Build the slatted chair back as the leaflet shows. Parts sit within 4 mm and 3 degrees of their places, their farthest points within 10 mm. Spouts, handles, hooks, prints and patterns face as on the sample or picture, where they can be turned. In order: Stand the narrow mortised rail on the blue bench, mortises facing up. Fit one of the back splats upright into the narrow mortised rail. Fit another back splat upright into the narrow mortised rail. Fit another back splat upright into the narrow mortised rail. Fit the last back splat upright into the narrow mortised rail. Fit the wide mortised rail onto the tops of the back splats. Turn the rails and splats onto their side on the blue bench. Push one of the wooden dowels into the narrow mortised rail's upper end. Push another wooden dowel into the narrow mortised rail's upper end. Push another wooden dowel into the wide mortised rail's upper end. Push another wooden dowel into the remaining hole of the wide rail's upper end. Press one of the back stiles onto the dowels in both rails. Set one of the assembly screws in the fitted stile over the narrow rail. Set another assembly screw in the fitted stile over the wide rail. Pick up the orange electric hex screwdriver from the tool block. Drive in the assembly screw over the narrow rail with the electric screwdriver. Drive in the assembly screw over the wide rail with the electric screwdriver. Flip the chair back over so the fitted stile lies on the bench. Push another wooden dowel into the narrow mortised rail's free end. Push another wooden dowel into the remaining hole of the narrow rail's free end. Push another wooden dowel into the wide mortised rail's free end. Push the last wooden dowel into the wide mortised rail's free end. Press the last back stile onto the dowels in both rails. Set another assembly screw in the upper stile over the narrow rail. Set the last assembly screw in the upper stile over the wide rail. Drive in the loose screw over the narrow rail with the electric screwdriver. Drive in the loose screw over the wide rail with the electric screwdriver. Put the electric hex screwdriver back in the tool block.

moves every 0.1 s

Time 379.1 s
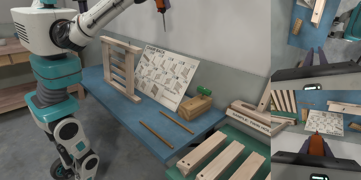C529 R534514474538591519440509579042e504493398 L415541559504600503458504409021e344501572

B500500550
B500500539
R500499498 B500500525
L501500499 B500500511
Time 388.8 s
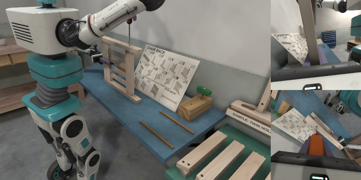C529 R494528484508597523405500532042e513499407 L462601521562500421421500438020e352573567

hold
R501516498
hold
R500505500
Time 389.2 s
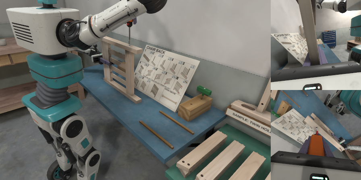C529 R494533484507597522405499532042e513501407 L462601521561500421421500439020e351573567

hold
hold
hold
R500494499
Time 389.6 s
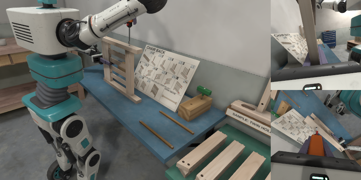C529 R494533484507597522405500532042e513501407 L462601521561500421421500439020e352573567

R500490499 L500500501
R499488499e496492502
R499488500e496491502
R501489503
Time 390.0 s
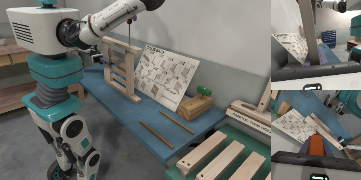C529 R494529484507597522405499532042e512498407 L462601521561500421421500439020e352573567

R503490507
R504493510
R504496512
R503497510
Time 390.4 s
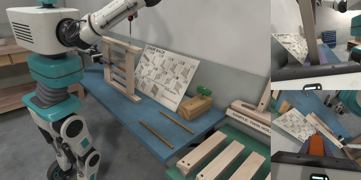C529 R496525488506598521405499532042e512496411 L462601521562500421421500438020e352572567

R501497506
R501498503
hold
hold
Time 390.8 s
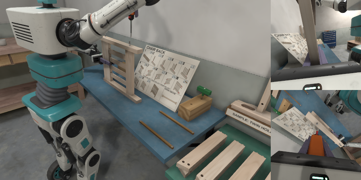C529 R496525490506598521405499532042e512495413 L462601521562500421421500438020e352572567

hold
R497501493500500499500
R495503487
R495504486
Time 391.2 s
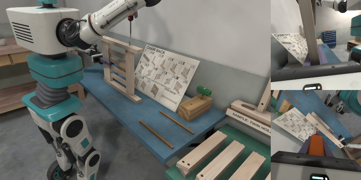C529 R495526487508597521405500532042e512496411 L462601521562500421421500438020e352572567

R496506488
R498507493
R499505498
R500504500
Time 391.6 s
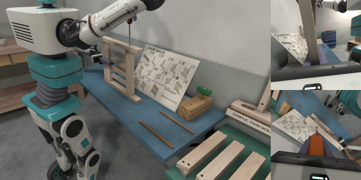C529 R494528484507597521405500532042e513499408 L462601521562500421421500438020e351572567

R499504500
R499504501
hold
hold
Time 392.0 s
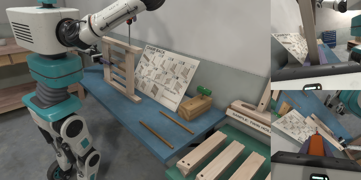C529 R494529484508597521405500532042e513499408 L462601521562500421421500438020e352572567

R500503499
hold
R501503499
R502503500
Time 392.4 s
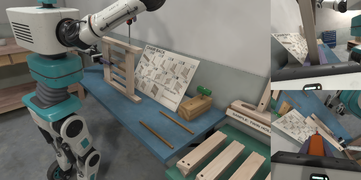C529 R494529484508597521405501531042e513499407 L462601521562500421421500438020e352573567

R502502501
R501502502e498498499
hold
R500502501
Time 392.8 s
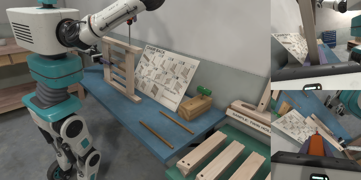C529 R494530484507598521405500531042e512499407 L462601521562500421421500438020e351573567

R500503500
R500504500
R500505501
R500507501
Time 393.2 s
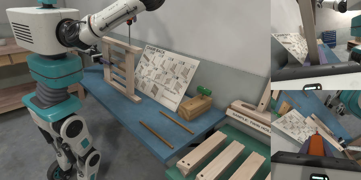C529 R494530484508597521405501531042e512499407 L462601521562500421421500438020e351573567

R501508501
R501509501
R501510501
hold
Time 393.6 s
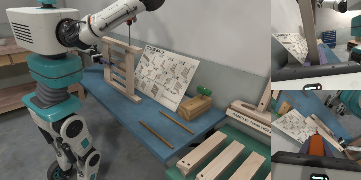C529 R494530484508597521405501531042e513499407 L462601521562500421421500438020e352573567

hold
hold
hold
hold
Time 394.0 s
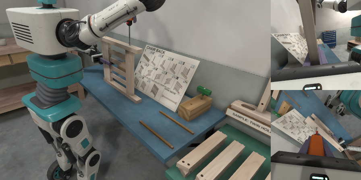C529 R494531484508597521405501531042e513499407 L462601521562500421421500438020e352573567

hold
R500509500
R499510499
hold
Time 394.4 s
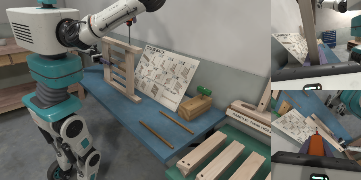C529 R494531483508597522405501531042e513500406 L462601521562500421421500438020e352573567

R500510500
hold
hold
R501509500
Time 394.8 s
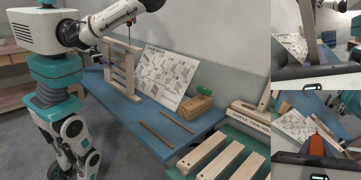C529 R494532483508597522405501530042e513500406 L462601521562500421421500438020e351573567

R501509500
hold
hold
R500508500
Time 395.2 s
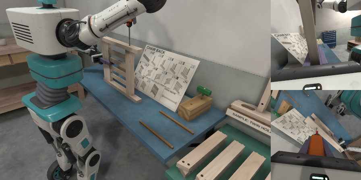C529 R494532483508597522405501530042e513500406 L462601521562500421421500438020e351573567

R500508500
hold
hold
R501507500
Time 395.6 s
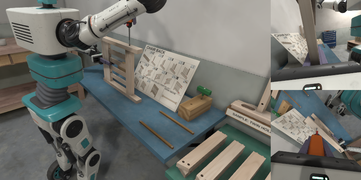C529 R494533483508597522405501530042e513500406 L462601521562500421421500438020e351573567

R500507500
hold
hold
R501506500
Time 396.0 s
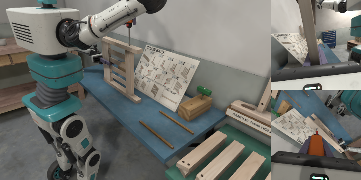C529 R494533483508597522404501530042e513501406 L462601521561500421421500439020e352573567

R501506500
hold
hold
R501505500
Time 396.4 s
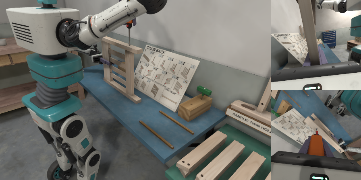C529 R494534483507597522404501529042e513501406 L462601521561500421421500439020e352573567

R501505500
hold
R501505500
hold
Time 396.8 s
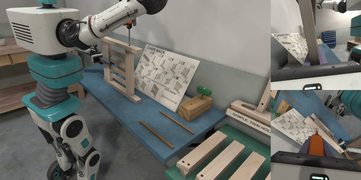C529 R494534483507597522404500529042e513501406 L462601521561500421421500439020e352573567

hold
R501504500
hold
R501504500
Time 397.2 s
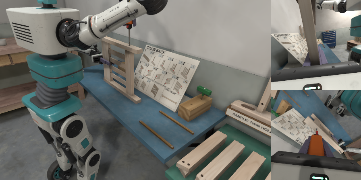C529 R494535483507597521404500529042e514502406 L462601521561500421421500439020e352573567

hold
hold
R501503501
hold
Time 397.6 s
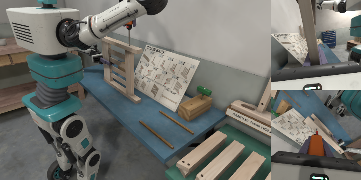C529 R494535483507598521404500528042e514502406 L462601521561500421421500439020e352573567

hold
R502503500
hold
hold
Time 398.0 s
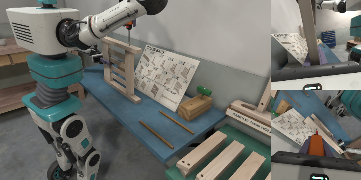C529 R493535483506598521404500528042e514502406 L462601521561500421421500439020e352573567

R502504501
hold
hold
R502505501
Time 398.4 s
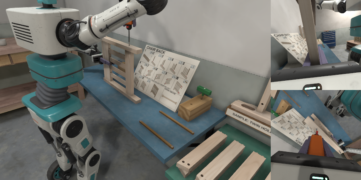C529 R493535483506598521404500528042e514502406 L462601521561500421421500439020e352573567

hold
hold
R502506501
hold
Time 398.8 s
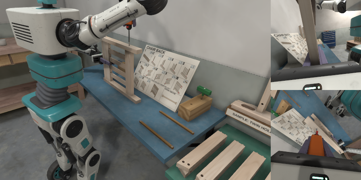C529 R493535483506598521404500528042e514502406 L462601521561500421421500439020e352573567

hold
hold
R502507501
hold
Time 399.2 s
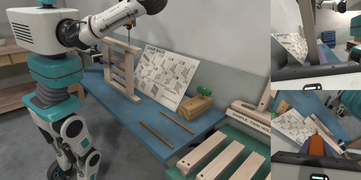C529 R493535483507598521404500528042e514502406 L462601521561500421421500439020e352573567

hold
R502508501
hold
hold
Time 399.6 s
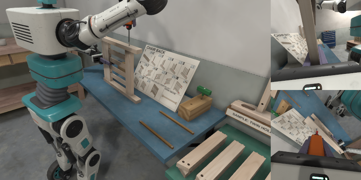C529 R493535483507598521404501528042e514502406 L462601521561500421421500439020e352573567

R502509501
hold
hold
hold
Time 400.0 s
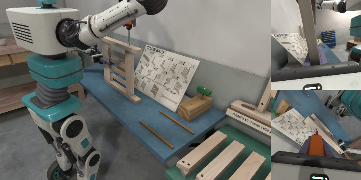C529 R493535483507598521404501528042e514502406 L462601521561500421421500439020e352573567

R503510501
hold
hold
R502511501
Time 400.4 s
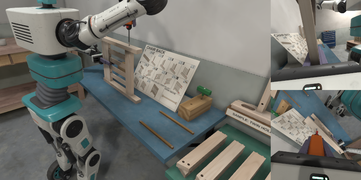C529 R493535483507598521404500528042e514502406 L462601521561500421421500439020e352573567

hold
hold
R503512501
hold
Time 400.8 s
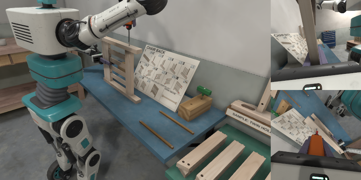C529 R493535483507597521404501528042e514502406 L462601521561500421421500439020e352573567

hold
hold
R502513502
hold
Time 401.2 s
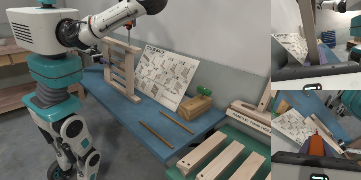C529 R493535483507597521404501528042e514502406 L462601521561500421421500439020e352573567

hold
R503514501
hold
hold
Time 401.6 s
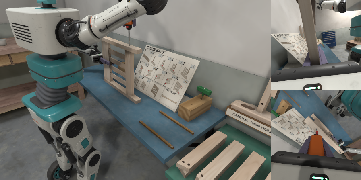C529 R493535483507597521404501528042e514502406 L462601521561500421421500439020e352573567

hold
R501508501500501500500
R500503500500498500500
R500501500500497500500
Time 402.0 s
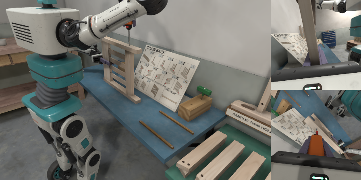C529 R493535483507597521404501527042e514502406 L462601521561500421421500439020e352573567

R500500500500497500500
R500499500500498500500
R500497500
R500494500
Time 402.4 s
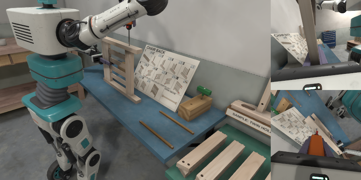C529 R493535483506597521403501524042e514502406 L462601521561500421421500439020e352573567

R500492500
R499494500
Re498496498
hold
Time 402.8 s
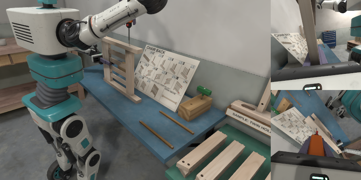C529 R493533484506597521403501524042e513501406 L462601521562500421421500438020e351573567

hold
R500500500
hold
hold
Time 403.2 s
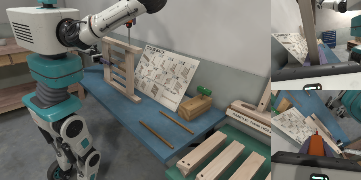C529 R493533484506597521403501524042e513501406 L462601521562500421421500438020e351573567

R500500500
hold
hold
hold
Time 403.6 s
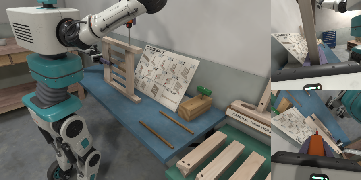C529 R493533484506597521403501524042e513501406 L462601521562500421421500438020e352573567

R496488504
R492478511
R484480524499499501500
R476488535e490476534
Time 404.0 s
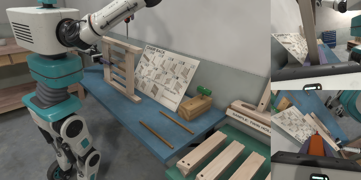C529 R490527489505598521403500523042e512495413 L462601521562500421421500438020e352573567

R472491541500501501500e487475537
R472490542501502500500e484476538
R473490542501503499500e481479539
R475490542502504499500e479481539
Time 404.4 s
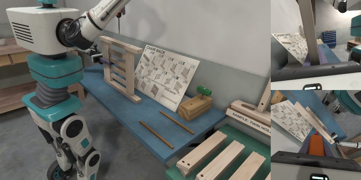C529 R477523507506598520403501525042e504484431 L462601521562500421421500438020e351573567

R476491543502504499500e477484538
R476493543502504498500e475487539
R476496544502503498500e473491539
R475498543502502500500e473494537
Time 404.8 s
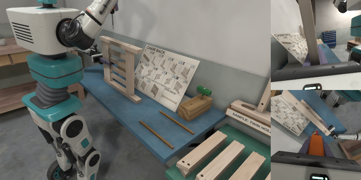C529 R467520526510597521405503531042e493478448 L462601521562500421421500438020e351573567

R476504537e477498532
R478508530
R482508521501500501500
R487506514
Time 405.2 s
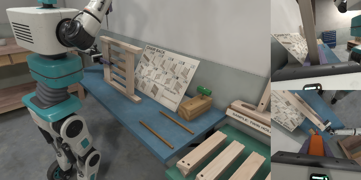C529 R457523540509597522405501532042e484478461 L462601521562500421421500438020e351573567

R494503507
hold
hold
hold
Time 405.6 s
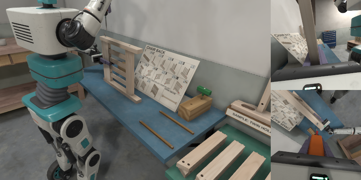C529 R455524542508597522405501532042e483479463 L462601521562500421421500438020e351573567

hold
hold
hold
hold
